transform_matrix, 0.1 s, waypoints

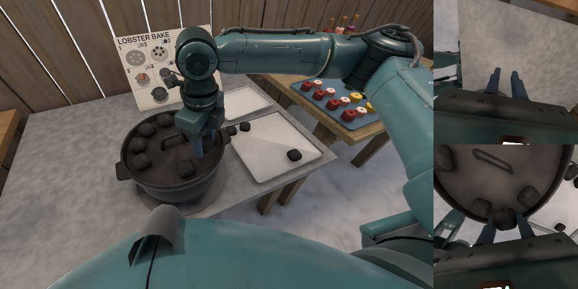R 389 -60 202, 0 -1 -100, 73 -68 0, 43. L 413 388 208, 1 0 -100, 98 18 1, 24. Base. Camera 105 -19 527, 64 -16 -75, -25 -97 0
right matrix: 0.680 0.733 -0.002 0.389 0.733 -0.680 -0.009 -0.060 -0.008 0.005 -1.000 0.202; gripper: 0.043
left matrix: -0.179 0.984 0.008 0.413 0.984 0.179 -0.001 0.388 -0.003 0.008 -1.000 0.208; gripper: 0.024
base: 0.000 0.000 0.000

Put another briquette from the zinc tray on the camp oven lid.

right matrix: 0.677 0.736 -0.001 0.390 0.736 -0.677 -0.005 -0.061 -0.005 0.003 -1.000 0.191; gripper: 0.033
left matrix: -0.180 0.984 0.011 0.413 0.984 0.180 0.001 0.388 -0.001 0.011 -1.000 0.208; gripper: 0.025
